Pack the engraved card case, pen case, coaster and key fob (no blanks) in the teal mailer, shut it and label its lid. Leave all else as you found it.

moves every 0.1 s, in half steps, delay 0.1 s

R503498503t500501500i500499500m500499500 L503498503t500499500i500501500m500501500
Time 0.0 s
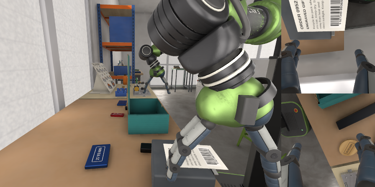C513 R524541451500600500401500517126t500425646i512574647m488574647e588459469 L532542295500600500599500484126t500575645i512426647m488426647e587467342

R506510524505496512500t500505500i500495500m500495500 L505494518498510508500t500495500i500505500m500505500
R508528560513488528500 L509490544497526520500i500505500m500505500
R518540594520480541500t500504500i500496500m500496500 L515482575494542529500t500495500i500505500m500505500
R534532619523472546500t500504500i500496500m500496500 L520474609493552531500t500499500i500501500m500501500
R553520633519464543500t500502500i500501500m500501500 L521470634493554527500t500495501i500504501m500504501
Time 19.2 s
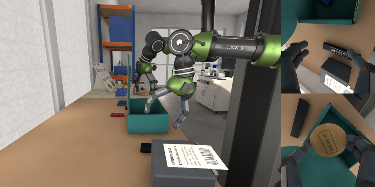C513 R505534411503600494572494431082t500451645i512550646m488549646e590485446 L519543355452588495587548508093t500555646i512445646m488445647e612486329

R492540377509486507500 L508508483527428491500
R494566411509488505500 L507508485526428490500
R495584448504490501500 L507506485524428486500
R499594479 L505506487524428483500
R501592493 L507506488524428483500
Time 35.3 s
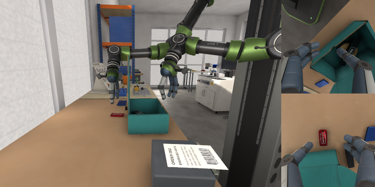C513 R466545421500600501499499600073t500454646i512545647m488545646e551474452 L532535401500600501429501430041t500530645i512472646m488472646e620483370

hold
hold
hold
hold
hold
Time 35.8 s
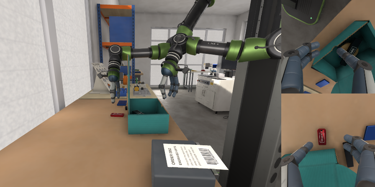C513 R466545421500600500499500600073t500454646i512545647m488545646e551474452 L532535401500600500429500430041t500530645i512472646m488472646e620483371

hold
R504502499500502500500t500501500i500499500m500499500
R511528488500508500500t500505500i500495500m500495500
R517558477500516500500
R517580477500516500500t500505500i500495500m500495500
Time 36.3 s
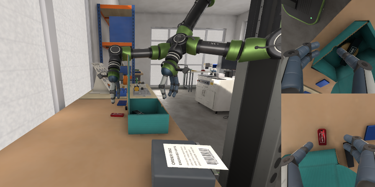C513 R467547420500600500502500600069t500457646i512543647m488542646e552475451 L532535402500600500429500430041t500530645i512472646m488472646e620483370

R514584485t500501500i500499500m500499500
R508570493t500504500i500497500m500497500
R504552499501502502500t500502500i500497500
R503528500t500504500m500497500
Rt500501500
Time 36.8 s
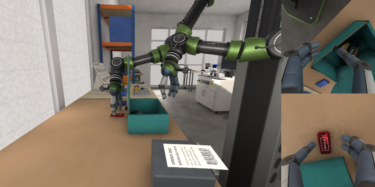C513 R469562418500600501508499600060t500461646i512538647m488538646e548473450 L532535401500600500429500430041t500530645i512472646m488472646e620483370

Rm500499500
hold
R502500499
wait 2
Rt500499500
Rt500505500i500495500m500495500 L490490477500500497500t500495500i500504500m500504500
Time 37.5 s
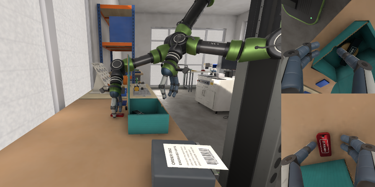C513 R469563418500600501508499600058t500462645i512537647m488537646e548472450 L532535401500600500429500430041t500530645i512472646m488472646e620483371

R503502500 L470474436502500493500
Ri500495500m500495500 L450460398505502488500t500499500i500501500m500501500
Rt500505500i500495500m500495500 L441454376509504486500t500496499i500504499m500504499
R503502500t500505500i500495500m500495500 L436450370515508487500t500498500i500501500m500501500
Rt500505500i500495500m500495500 L436450370521510487500t500494498i500504499m500504499
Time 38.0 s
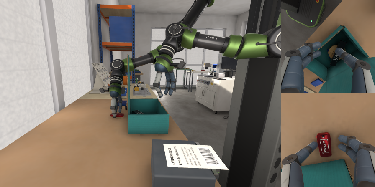C513 R469563418500600500508500600047t500467645i512531647m488530647e548472450 L523528383508600505428510431031t500524645i512476646m488476646e613482367

Rt500505500i500495500m500495500 L433448370528512486500t500491498i500506499m500506499
Rt500505500i500495500m500495500 L430446372534514484500t500501501i500500501m500500501
Rt500505500i500495500m500495500 L423442379538522483500i500498501m500498501
Rt500505500i500495500m500495500 L412440388542532481500t500506502
Rt500505500i500495500m500495500 L403440405546540486500
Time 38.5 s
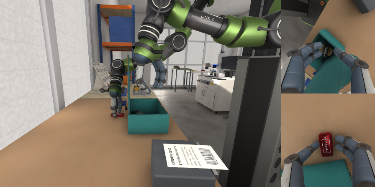C513 R469563418500600500508500600037t500471646i512525647m488524647e548472450 L509518359521595525424532444028t500523645i512478646m488478646e598476359

Rt500505500i500495500m500495500 L394440423547544493500
Rt500505500i500495500m500495500 L409448445541538501500
Rt500505500i500495500m500495500 L442464468527524503500
R505500503t500502499i500498499m500499499 L477482489
R505498503t500506498i500496498m500496498
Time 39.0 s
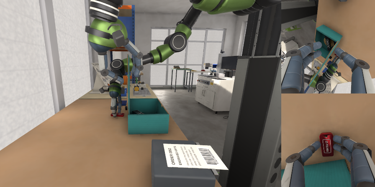C513 R468563417500600500508500600029t500473646i512520647m488519647e549473450 L491508346535583543415548477031t500524646i512477647m488477647e571453344

R505494503t500511496i500493497m500493497 L503498503500500503500
R504488502t500512497i500492498
R502480499t500511497i500492498
R502474499m500492498
R502462499
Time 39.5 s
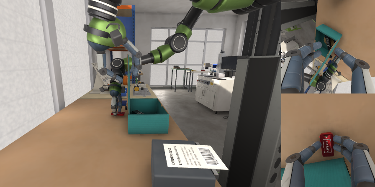C513 R469561418500600501508499600027t500475645i512520647m488519646e550474450 L490508347534584543414547477031t500524646i512477647m488477647e572454344

R503448500
R503444500
hold
R503480500
hold
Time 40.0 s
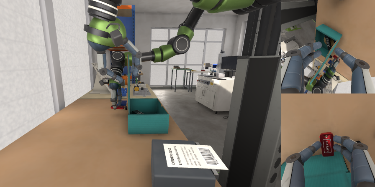C513 R469553418500600501508499600027t500475645i512520647m488519647e553475451 L490508347534584543414547477031t500524646i512477647m488477647e572454344

hold
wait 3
R504498499
L506496500
R504496499
hold
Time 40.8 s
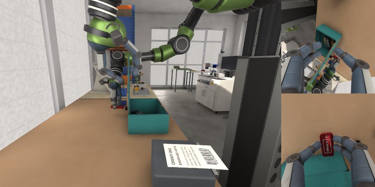C513 R469553418500600501508499600027t500475645i512520647m488519647e553475451 L491508347534584543414547477031t500524646i512477647m488477647e572454344

L504498499
hold
hold
R482476537504478510500
R463454576507454523500
R452440609509438532500
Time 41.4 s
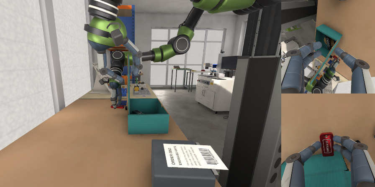C513 R467551421497600502502498600027t500475645i512520647m488519647e553475452 L491508347534584543414547477031t500524646i512477647m488477647e572454344

R461440619512432535500
R477446619513432536500
R494450614513432536500
R516458603513432536500
R533462591516432536500
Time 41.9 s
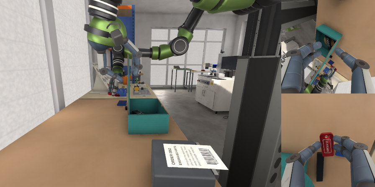C513 R460539445469595502457484589027t500475645i512520647m488519647e558478460 L491508347534584543414547477031t500524646i512477647m488477647e572454344

R551468573519432534500t500509498i500491497m500491497
R562472555521432532500
R570476534524432530500
R575478519527432527500
R578478503531432523500
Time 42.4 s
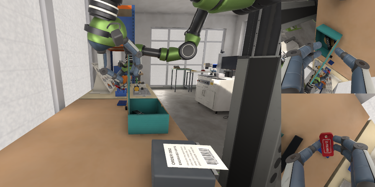C513 R471533458448585493427459554027t500475645i512519646m488519646e575484461 L491507347534584543414547477031t500524646i512477647m488477647e572454344

R577480491533432522500
R575482479534432518500
R571484475534432515500
R566486469536432511500
R560488466536432508500
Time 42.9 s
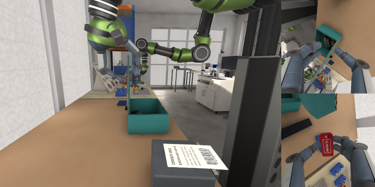C513 R486529456441580485419441502027t500475645i512519646m488518646e592486459 L491507347534584543414547477031t500524646i512477647m488477647e572454344

R555490460538432507500
R549492459538430507500
R544492456537430505500
R537494454537430502500
R531498451535432501500
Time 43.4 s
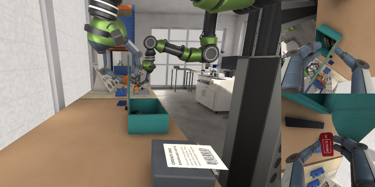C513 R496527447447582478435444448027t500475645i512519646m488518646e600487459 L491508347534584543414547477031t500524646i512477647m488477647e572454344

R526500448535430501500
R523502445534430499500
R518504442534430499500
R515508439534430496500
R511510434533430495500
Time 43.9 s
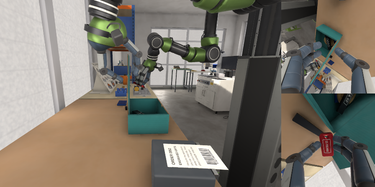C513 R501528435460588476473463411027t500475645i512519646m488518646e600487460 L491508347534584543414547477031t500524646i512477647m488477647e572454344

R511512431532428493500
R510514427530428492500
R508516424529428490500
R506516422529428490500
R506518420528428489500
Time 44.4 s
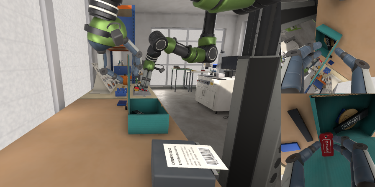C513 R503532420477595481522486403027t500475645i512519646m488518646e594486457 L491508347534584543414547477031t500524646i512477647m488477647e572454344

R507520417526428487500
R507520414525428486500
R508522415525430483500
R508530421524436484500
R507542432518446487500
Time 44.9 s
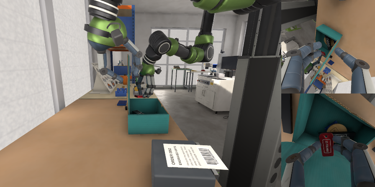C513 R505537403495600493567498426027t500475645i512519646m488518646e585485448 L491508347534584543414547477031t500524646i512477647m488477647e572454344

R506560455511464491500
R504574478505480496500
R503570492502492499500
R503554497
R503532500
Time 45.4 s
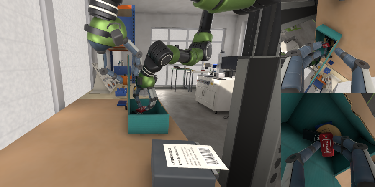C513 R505549395501600500581499442027t500475645i512519646m488518646e582484445 L491508346534584543414547477031t500524646i512477647m488477647e572454344

hold
hold
hold
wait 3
R501498502
hold
